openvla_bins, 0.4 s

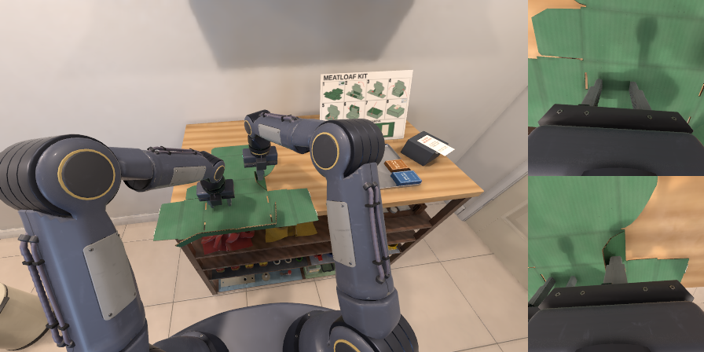R -13 1 768, 0 68 74, 99 -11 9, 0. L -152 96 741, -2 54 84, 99 -9 8, 50. Base. Head -8 47. Camera 624, 0 -68 -73

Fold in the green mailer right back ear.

110 145 143 128 128 128 0 128 128 128 128 128 128 115 128 128 128 128 128
